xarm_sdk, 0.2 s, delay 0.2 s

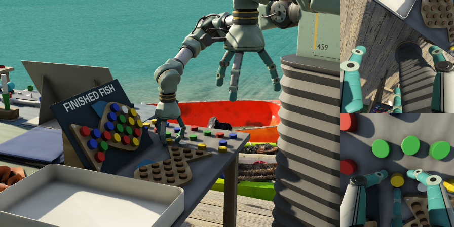R 299 -535 15, 0 -1 -100, -10 100 -1, 49, tips 0 -33 146, 29 16 147, -28 16 146. L 452 -7 340, 0 0 -100, 0 -100 0, 142, tips 0 82 147, 71 -41 147, -71 -41 147. Base. Camera 1198 739 601, -56 -78 -30, -81 58 -1
right.set_servo_cartesian([298.6, -535.3, 14.7, -179.7, -0.2, -174.3])
right.set_gripper_position(293)
right.move_thumb(0.0, -32.5, 146.5)
right.move_index(28.5, 16.2, 146.5)
right.move_middle(-28.0, 16.0, 146.3)
left.set_servo_cartesian([452.3, -7.1, 340.0, -179.9, 0.1, 0.0])
left.set_gripper_position(850)
left.move_thumb(0.0, 82.0, 146.6)
left.move_index(71.1, -41.0, 146.5)
left.move_middle(-71.1, -41.1, 146.5)
base.move(0.0, 0.0, 0.0)

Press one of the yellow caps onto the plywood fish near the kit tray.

right.set_servo_cartesian([298.2, -535.5, 15.4, -179.6, -0.2, -174.3])
right.set_gripper_position(282)
right.move_thumb(0.0, -30.0, 146.5)
right.move_index(25.9, 15.0, 146.9)
right.move_middle(-26.2, 15.5, 146.7)
left.set_servo_cartesian([452.4, -7.1, 340.1, -179.9, 0.1, 0.0])
base.move(0.2, 0.0, 0.0)
